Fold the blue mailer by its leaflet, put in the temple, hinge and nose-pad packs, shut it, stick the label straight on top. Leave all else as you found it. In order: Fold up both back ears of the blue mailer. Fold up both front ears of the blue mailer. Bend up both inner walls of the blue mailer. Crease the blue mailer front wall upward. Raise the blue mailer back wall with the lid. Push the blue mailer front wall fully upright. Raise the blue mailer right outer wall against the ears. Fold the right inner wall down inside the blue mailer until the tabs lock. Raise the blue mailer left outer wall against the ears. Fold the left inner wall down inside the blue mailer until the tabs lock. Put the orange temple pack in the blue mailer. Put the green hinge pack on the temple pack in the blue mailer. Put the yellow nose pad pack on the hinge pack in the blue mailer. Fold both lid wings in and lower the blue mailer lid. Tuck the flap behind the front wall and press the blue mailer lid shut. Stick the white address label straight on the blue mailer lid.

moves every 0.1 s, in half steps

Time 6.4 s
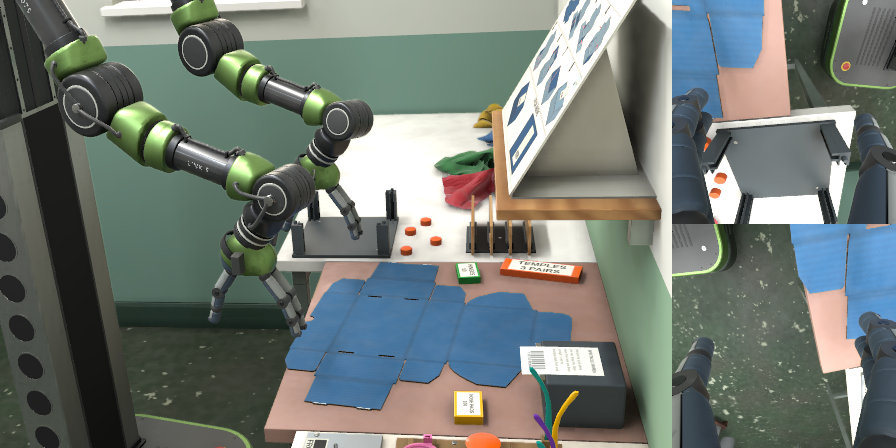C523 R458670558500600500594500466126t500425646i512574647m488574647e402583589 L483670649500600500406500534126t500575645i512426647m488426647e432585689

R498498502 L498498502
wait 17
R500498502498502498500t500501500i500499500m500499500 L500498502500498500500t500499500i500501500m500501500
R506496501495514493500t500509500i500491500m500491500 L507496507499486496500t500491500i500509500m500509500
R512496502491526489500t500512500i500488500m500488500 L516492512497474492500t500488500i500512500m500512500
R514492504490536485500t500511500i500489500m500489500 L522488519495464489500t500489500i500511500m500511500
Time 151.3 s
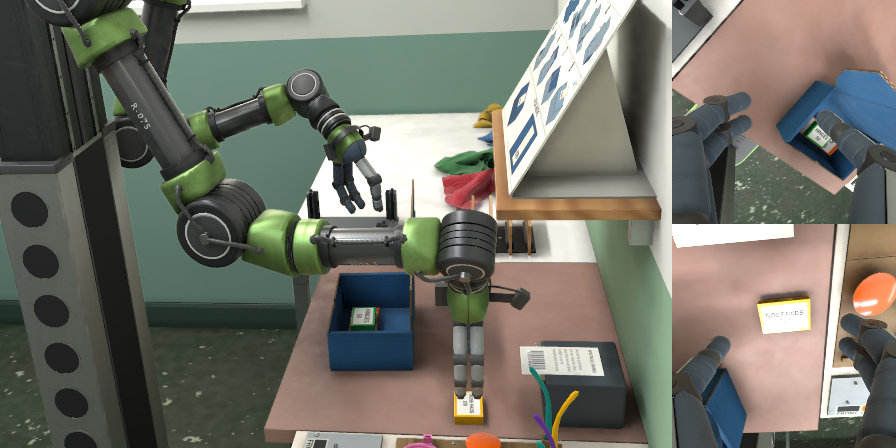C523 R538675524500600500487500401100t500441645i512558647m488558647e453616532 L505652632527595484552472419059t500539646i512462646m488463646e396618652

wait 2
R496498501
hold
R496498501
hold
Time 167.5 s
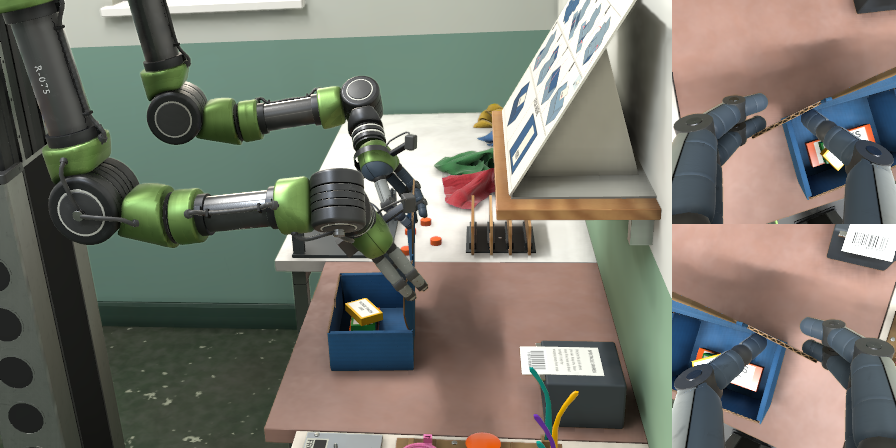C523 R519652549552583520523509403031t500475645i512523647m488524647e409606536 L525652612547583470458491410031t500525645i512477647m488476647e420606647

R494496499516522504500 L494496501485476508500
R492494499516522504500 L494494501485478508500
R492494501515522506500t500501500 L494494501485478508500t500499500
R492496501515522506500 L494496501487478508500
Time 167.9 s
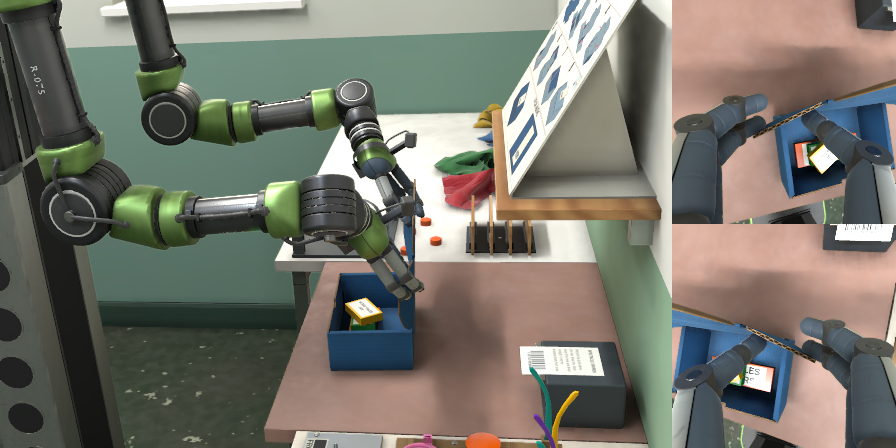C523 R518651549552583521511518402031t500475645i512523647m488524647e406607536 L524651612547583469471481406031t500525646i512477647m488476647e417607647

R494496501515522506500m500497499 L494496501487478508500m500502499
R494496501516522504500m500497500 L494496501487478508500
R494496501516522504500 L494496501485478508500
R492496501518524504500t500502500 L492496501485476510500t500498500
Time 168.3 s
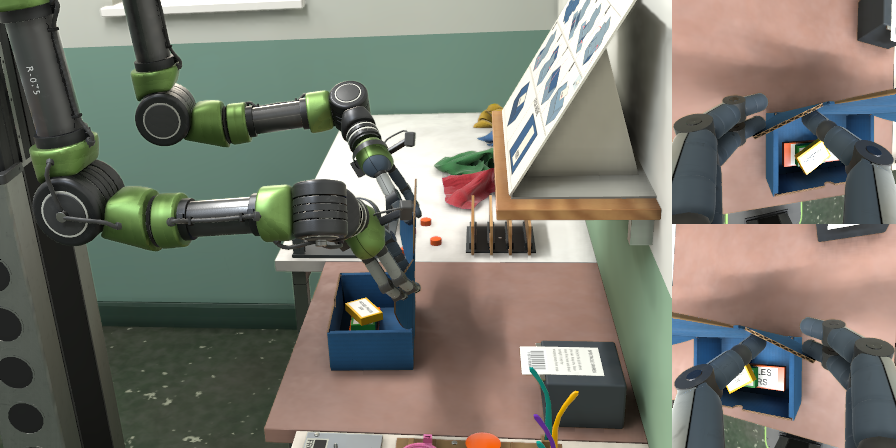C523 R517651549552583522498527404031t500475646i512523647m488524647e403607536 L524651612547582468484472405032t500525646i512477647m488476647e414607647

R490496501519528507500 L490496501482472512500m500503500
R488496502521530509500m500497499 L486496498480470511500
R483496508517522506500m500497499 L483496494483478508500
R480496515512510502500t500503499m500497499 L477496489t500497499
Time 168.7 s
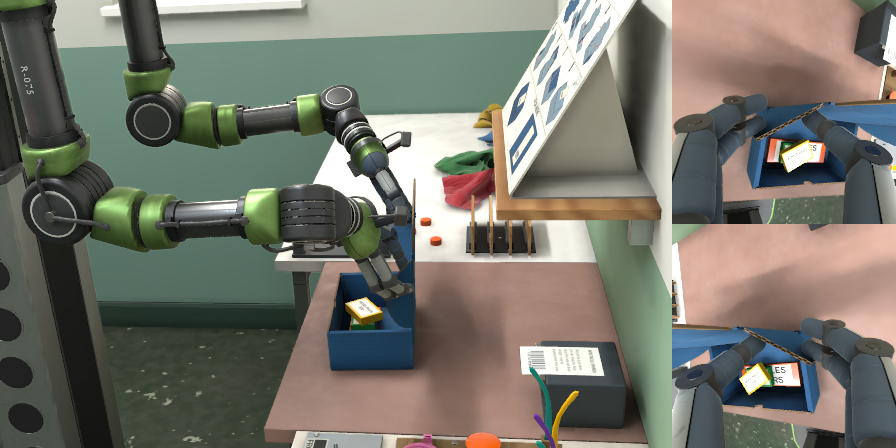C523 R516650550552582524483537409031t500475646i512523647m488524647e399607537 L522650611546582467499463407031t500525646i512477647m488476647e410607647

R477496521508502499500t500503499 L474496484494498501500t500497499m500503499
R478498527506498499500t500503499 L472498480496502501500m500504499
R480498532506496499500m500496499 L473498474494504501500
R483498534 L476498468t500501500
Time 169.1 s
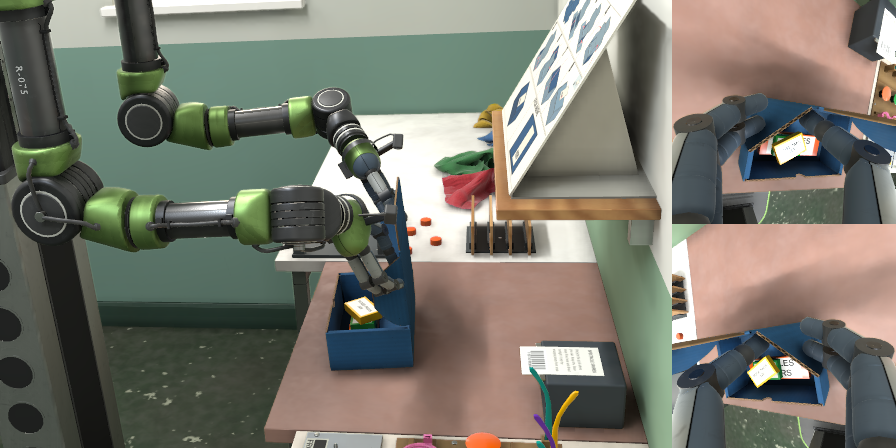C523 R512650554552581527484540410028t500478645i512523647m488524647e396607538 L518650608546581464499460408029t500522645i512477647m488475647e406607647

R487498537504496499500t500499501m500495499 L479498465496504499500
R491498537t500498500 L483500465496504499500m500506498
R493498533502496500500 L488500468
R498498528m500494498 L491498475498502500500
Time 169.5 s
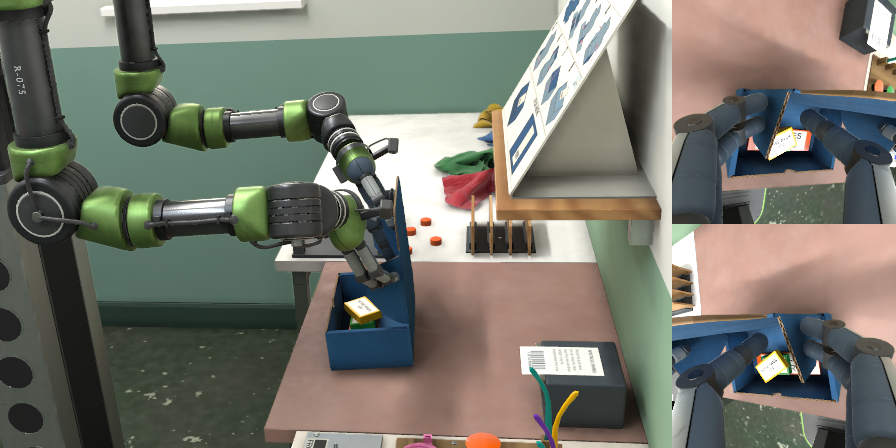C523 R511650560551581529486541410030t500477645i512523647m488524647e394607538 L515650603545581462497459409030t500524645i512477647m488476646e405607648

R500500518t500499500 L494498483m500506499
R499500510m500494498
Rm500494499
Ri500499500
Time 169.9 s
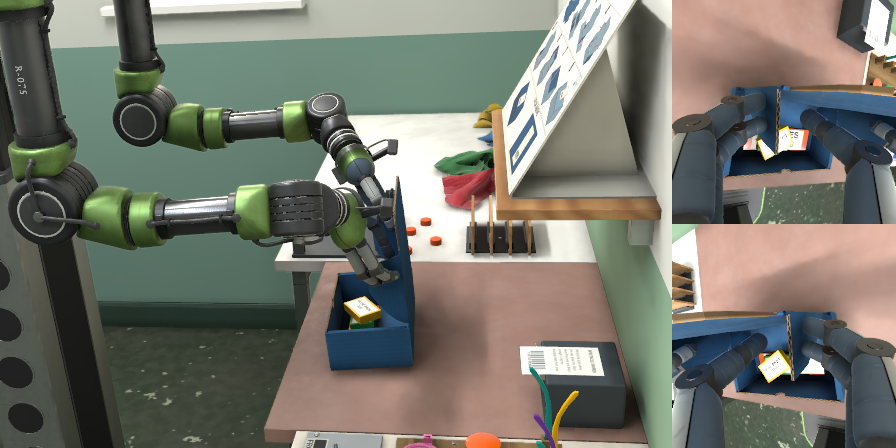C523 R511650561551581529486541410030t500476645i512524647m488523646e394607538 L515650601545581462497459409030t500524645i512476647m488478646e405607648

Li500502500
hold
Ri500498500 Lm500504499
Rt500504500i500499500m500499500 Lt500496500i500501500m500501500
Rm500501500 L500500500m500500501
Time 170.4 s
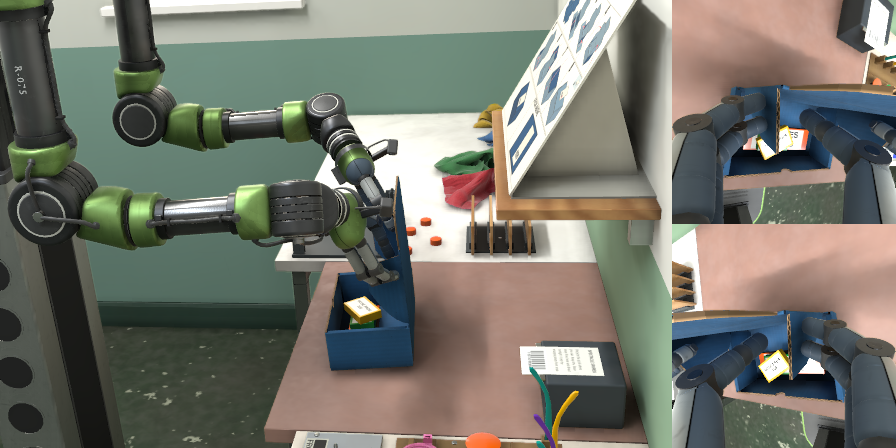C523 R511650562551581529486541410029t500478645i512524647m488523647e394607538 L515650601545581462497458409028t500522645i512476647m488477647e404607648

R498500502t500504500 Lt500496500m500499500
Rt500504501i500499500 Lt500496500m500501499
Rt500504501m500499500 Lt500496500m500501499
Rt500505500m500499500 Lt500496500
